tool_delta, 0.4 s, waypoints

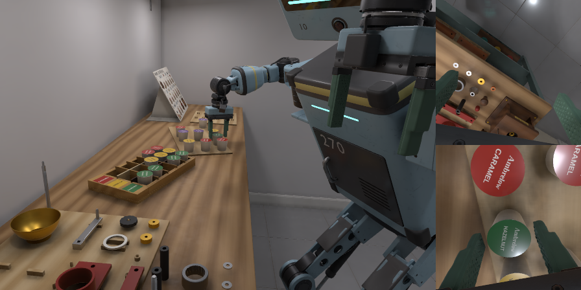R 19 368 1257, 0 100 2, -93 1 -36, 57. L 195 94 374, 0 100 0, 33 0 -94, 110. Base. Camera 421, 2 31 95, 100 -5 0

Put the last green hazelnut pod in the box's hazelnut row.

R500500495500500500485 L500500500
